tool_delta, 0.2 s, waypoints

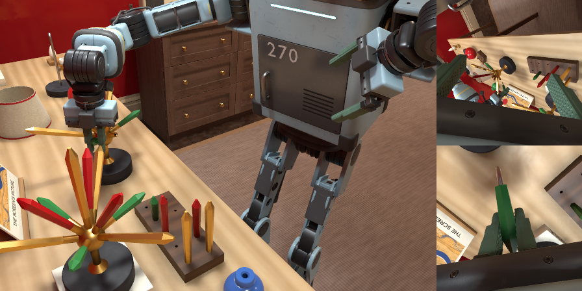R -290 513 754, -3 100 -5, 100 3 1, 17. L 236 296 649, -43 71 55, -6 59 -80, 110. Base. Camera 697, 1 55 83, 100 -2 0

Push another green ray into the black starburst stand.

R509485508497514494483 L500500500
